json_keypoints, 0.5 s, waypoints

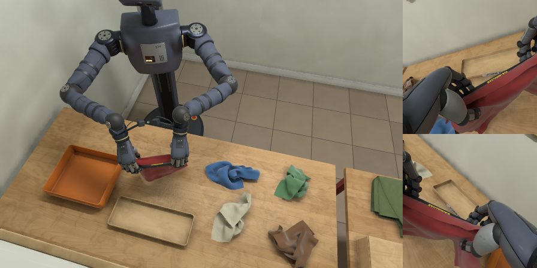R 675 -97 200, 0 22 -98, 100 1 0, 37, tips 15 23 125, 21 75 126, 4 75 126, -13 67 121, -28 69 109. L 675 55 201, 0 -22 -98, -100 0 0, 37, tips 15 -18 124, 21 -70 126, 4 -70 125, -13 -70 121, -28 -65 109. Base. Camera 1194 135 1219, -53 5 -85, 11 99 -1
{"right": {"points": [675.5, -123.2, 317.3, 647.1, -96.9, 200.2, 703.7, -96.6, 200.2], "thumb": [15.2, 23.4, 124.6], "index": [20.8, 74.6, 125.6], "middle": [4.2, 75.4, 126.1], "ring": [-12.6, 67.0, 121.5], "little": [-27.5, 69.3, 109.1]}, "left": {"points": [674.9, 81.2, 317.8, 646.4, 55.3, 200.6, 703.6, 55.2, 200.7], "thumb": [15.1, -18.0, 124.4], "index": [21.4, -70.2, 125.8], "middle": [3.9, -70.1, 125.5], "ring": [-12.9, -69.8, 121.3], "little": [-27.8, -64.8, 109.3]}, "base": [0.0, 0.0, 0.000]}

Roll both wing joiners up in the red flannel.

{"right": {"points": [683.8, -123.3, 315.5, 662.9, -96.9, 198.5, 704.7, -96.7, 198.5], "thumb": [17.1, 45.2, 118.8], "index": [20.3, 62.0, 123.3], "middle": [4.4, 67.1, 124.0], "ring": [-12.5, 66.6, 121.7], "little": [-27.5, 69.5, 109.1]}, "left": {"points": [683.5, 82.1, 316.5, 662.2, 56.3, 199.3, 704.9, 56.0, 199.4], "thumb": [17.0, -41.2, 118.9], "index": [20.7, -57.5, 122.6], "middle": [4.0, -63.3, 123.6], "ring": [-12.7, -67.9, 121.1], "little": [-27.7, -65.3, 109.3]}}
